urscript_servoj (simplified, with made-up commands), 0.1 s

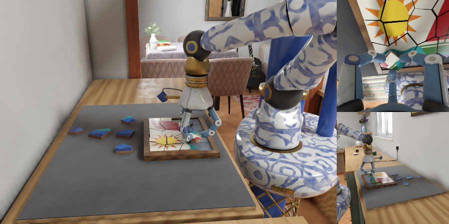R joints -34 47 -105 133 49 71 92, 266 -212 51, 2 0 -100, -98 18 -2, 35, tips 0 -25 132, 21 12 133, -24 13 133. Torso joints 469. Base. Camera 941 0 407, -85 -37 -37, -39 92 0
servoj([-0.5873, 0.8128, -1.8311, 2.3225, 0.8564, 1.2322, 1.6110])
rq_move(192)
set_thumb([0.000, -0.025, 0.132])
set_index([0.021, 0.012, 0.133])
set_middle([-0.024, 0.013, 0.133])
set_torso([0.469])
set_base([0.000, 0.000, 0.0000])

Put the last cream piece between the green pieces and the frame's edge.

servoj([-0.3587, 0.8048, -1.8276, 2.3225, 0.8439, 1.2175, 1.6898])
rq_move(218)
set_thumb([0.000, -0.021, 0.130])
set_index([0.013, 0.009, 0.129])
set_middle([-0.016, 0.009, 0.129])
